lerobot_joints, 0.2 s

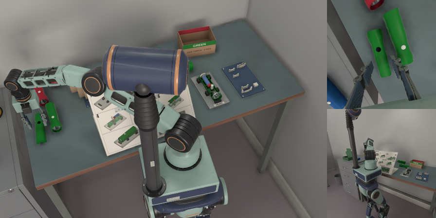R joints -49 66 30 43 -27 75 -114, 379 588 68, -1 1 -100, 6 -100 -1, 53. Torso joints 403. Base. Camera -670 190 1355, 61 -11 -79, -21 -98 -3
{"j1.pos": -48.8, "j2.pos": 66.2, "j3.pos": 29.5, "j4.pos": 43.3, "j5.pos": -27.3, "j6.pos": 75.1, "j7.pos": -114.4, "grip.pos": 38, "t1.pos": 403.1, "forward.pos": 0.0, "left.pos": 0.0, "turn_left.pos": 0.0}

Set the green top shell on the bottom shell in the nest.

{"j1.pos": -48.7, "j2.pos": 67.9, "j3.pos": 29.0, "j4.pos": 44.8, "j5.pos": -27.8, "j6.pos": 72.0, "j7.pos": -114.1, "grip.pos": 38, "t1.pos": 403.1, "forward.pos": -0.1, "left.pos": 0.0, "turn_left.pos": 0.0}
